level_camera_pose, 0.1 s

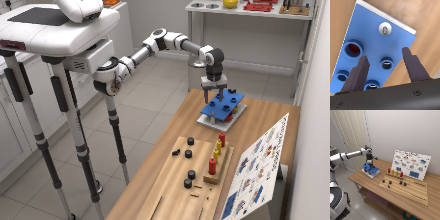R 180 834 1231, 1 100 1, -99 1 -10, 56. Base. Camera 967, -3 58 81, 100 6 0
R545709558501600501401501490056 B500500500

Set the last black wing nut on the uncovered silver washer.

R535710545500600501402501480056
